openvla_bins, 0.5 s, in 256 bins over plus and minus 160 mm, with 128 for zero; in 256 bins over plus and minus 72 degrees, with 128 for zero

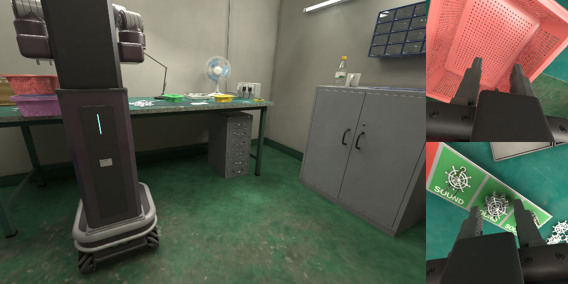R -755 -312 1399, -1 95 32, 33 -30 90, 46. L -920 -433 1059, -1 95 31, 79 -19 59, 42. Base. Camera 963, 2 -95 -32

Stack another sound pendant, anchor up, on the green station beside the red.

128 119 124 128 128 128 111 128 128 128 128 128 128 114 128 128 128
